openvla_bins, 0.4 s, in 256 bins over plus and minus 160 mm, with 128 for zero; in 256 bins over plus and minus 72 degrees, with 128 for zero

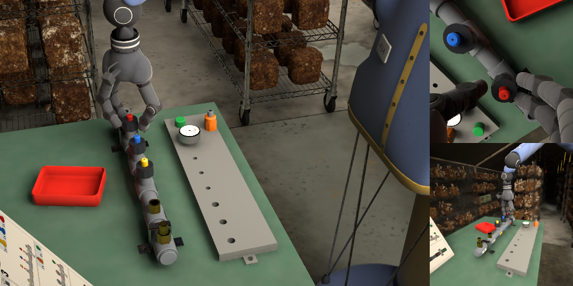R -185 -52 1418, -1 82 58, -89 -27 36, 38, tips 0 -30 177, 15 30 178, -15 30 178. Camera 862, 1 -82 -58

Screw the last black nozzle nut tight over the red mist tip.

128 127 128 128 112 116 63 128 128 128 128 128 128 128 128 128
